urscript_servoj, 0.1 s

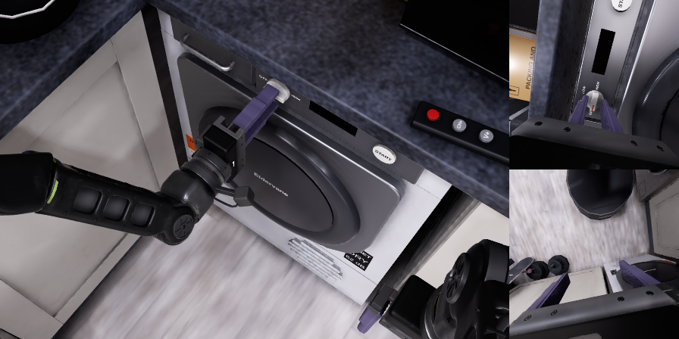R joints -13 30 -9 94 -18 59 15, 541 -182 925, 0 0 -100, 0 100 0, 110. L joints 22 80 15 78 -21 -64 64, 792 193 799, 100 0 0, 0 -1 -100, 28. Torso joints 535. Camera 348 -93 1595, 37 26 -89, 59 -81 1
servoj([-0.2243, 0.5193, -0.1507, 1.6471, -0.3202, 1.0354, 0.2638]) # right
rq_move(0) # right
servoj([0.3832, 1.3941, 0.2580, 1.3546, -0.3642, -1.1124, 1.1248]) # left
rq_move(191) # left
set_torso([0.535])

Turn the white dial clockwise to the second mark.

servoj([0.3760, 1.4029, 0.2599, 1.3248, -0.3629, -1.0916, 1.1286]) # left
